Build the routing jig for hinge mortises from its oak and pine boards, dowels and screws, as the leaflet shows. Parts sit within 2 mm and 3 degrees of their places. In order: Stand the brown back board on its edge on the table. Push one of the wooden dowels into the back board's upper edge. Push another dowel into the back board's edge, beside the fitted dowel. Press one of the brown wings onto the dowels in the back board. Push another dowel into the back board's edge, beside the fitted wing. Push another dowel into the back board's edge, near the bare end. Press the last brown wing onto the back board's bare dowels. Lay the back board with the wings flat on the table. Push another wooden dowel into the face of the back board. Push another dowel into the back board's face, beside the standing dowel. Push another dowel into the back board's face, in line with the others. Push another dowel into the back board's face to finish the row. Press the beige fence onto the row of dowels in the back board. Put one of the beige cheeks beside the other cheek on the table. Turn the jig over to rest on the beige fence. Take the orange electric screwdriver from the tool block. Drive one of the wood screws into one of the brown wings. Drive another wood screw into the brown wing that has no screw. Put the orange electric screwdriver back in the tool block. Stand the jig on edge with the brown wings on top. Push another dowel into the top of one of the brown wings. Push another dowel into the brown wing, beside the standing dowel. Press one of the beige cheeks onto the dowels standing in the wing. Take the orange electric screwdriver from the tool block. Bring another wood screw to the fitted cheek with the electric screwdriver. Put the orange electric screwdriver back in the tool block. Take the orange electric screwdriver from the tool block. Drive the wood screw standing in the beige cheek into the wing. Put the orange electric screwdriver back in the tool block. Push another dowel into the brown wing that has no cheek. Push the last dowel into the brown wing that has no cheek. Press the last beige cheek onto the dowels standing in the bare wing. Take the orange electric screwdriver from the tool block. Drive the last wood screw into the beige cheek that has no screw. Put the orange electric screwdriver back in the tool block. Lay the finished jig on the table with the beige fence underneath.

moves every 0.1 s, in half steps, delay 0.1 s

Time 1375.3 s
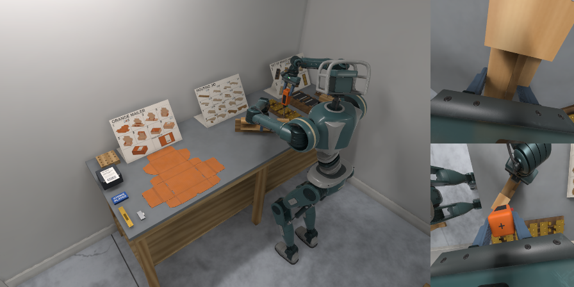C539 R614739665485598488435499576042e696699678 L578809664501600501508499600058e551734596

R498530502
hold
hold
R496530502
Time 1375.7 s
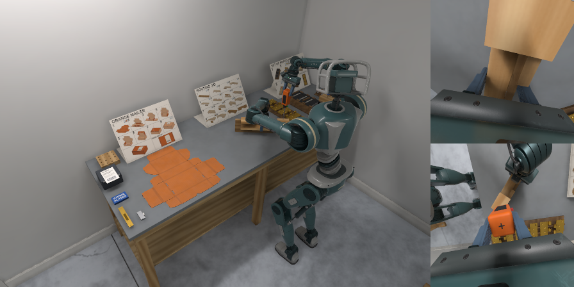C539 R614740665485598488435499576042e696699678 L578809664501600501508499600058e551734596

R496530502
R496530502 L500508498
R498530502
R498530502
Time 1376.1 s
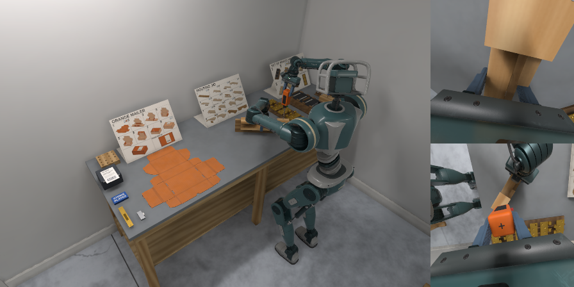C539 R614740665485598489435499576042e696699678 L578809664501600501508499600058e551734596

hold
R496532502
hold
hold
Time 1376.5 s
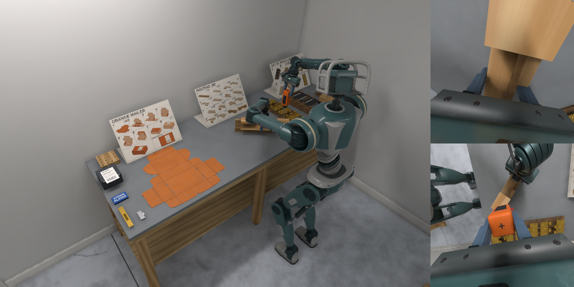C539 R614740665485598489435499576042e696699678 L578809664501600501508499600058e551734596

R496532502
hold
R496532502
hold
